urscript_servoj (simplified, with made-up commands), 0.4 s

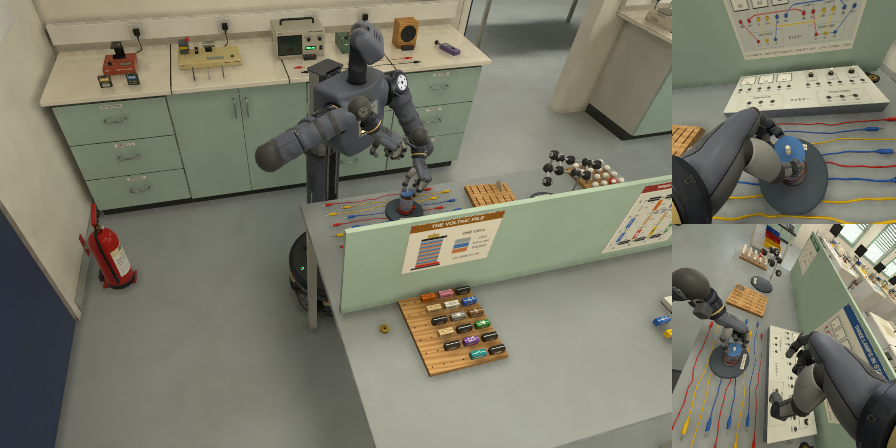R joints 133 76 -93 132 -67 76 -150, 357 -209 350, -6 9 -99, 84 54 0, 40, tips 15 9 116, 15 85 117, 7 43 74, -10 40 66, -22 39 60. L joints 28 15 -46 132 26 -90 59, 386 -56 113, -13 -47 -87, -96 28 0, 19, tips 20 -22 124, 15 -67 125, 7 -44 67, -10 -42 61, -21 -40 55. Torso joints 712. Base. Camera 1007 -1283 1238, -45 56 -70, 76 65 3
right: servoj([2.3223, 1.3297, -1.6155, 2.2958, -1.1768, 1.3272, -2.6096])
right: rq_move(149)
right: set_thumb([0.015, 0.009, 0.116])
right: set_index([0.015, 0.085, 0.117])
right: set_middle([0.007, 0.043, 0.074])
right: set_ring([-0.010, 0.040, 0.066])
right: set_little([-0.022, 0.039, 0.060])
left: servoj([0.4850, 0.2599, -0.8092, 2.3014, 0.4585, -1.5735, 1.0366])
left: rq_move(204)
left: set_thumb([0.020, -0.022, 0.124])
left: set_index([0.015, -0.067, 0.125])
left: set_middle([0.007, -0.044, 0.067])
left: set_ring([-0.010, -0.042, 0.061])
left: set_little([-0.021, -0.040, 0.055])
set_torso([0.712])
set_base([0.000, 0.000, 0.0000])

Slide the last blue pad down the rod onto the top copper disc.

right: servoj([2.3200, 1.3285, -1.6170, 2.2910, -1.1774, 1.3267, -2.6135])
right: rq_move(148)
right: set_index([0.015, 0.086, 0.117])
right: set_middle([0.007, 0.043, 0.075])
right: set_little([-0.021, 0.039, 0.059])
left: servoj([0.4714, 0.2664, -0.8177, 2.2898, 0.4445, -1.5518, 1.0296])
left: rq_move(180)
left: set_thumb([0.016, -0.013, 0.125])
left: set_index([0.015, -0.080, 0.126])
left: set_middle([0.007, -0.045, 0.070])
left: set_ring([-0.010, -0.041, 0.064])
left: set_little([-0.021, -0.040, 0.057])
set_base([0.000, 0.000, -0.0001])
